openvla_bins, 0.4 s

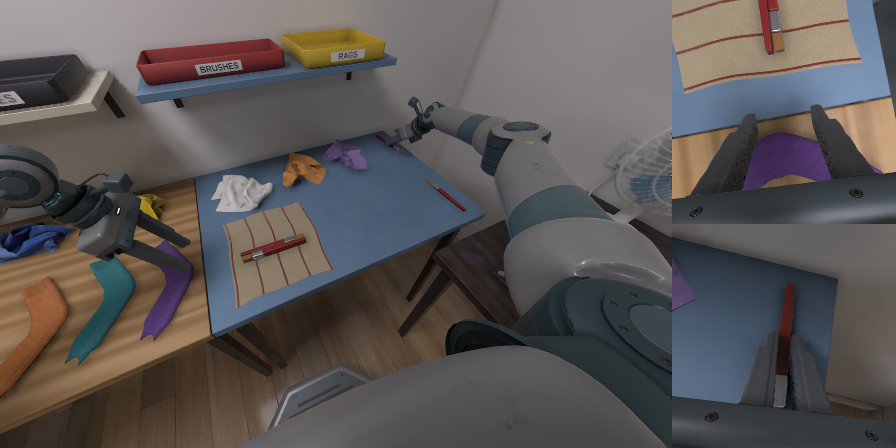R 238 -359 983, -38 -1 93, 85 -41 34, 13. L -348 67 509, 31 51 80, 38 70 -60, 59. Base. Head -23 49. Camera 530, 0 -65 -76

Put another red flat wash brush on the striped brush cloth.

135 125 91 128 126 128 19 128 128 128 128 128 128 117 128 128 128 128 128
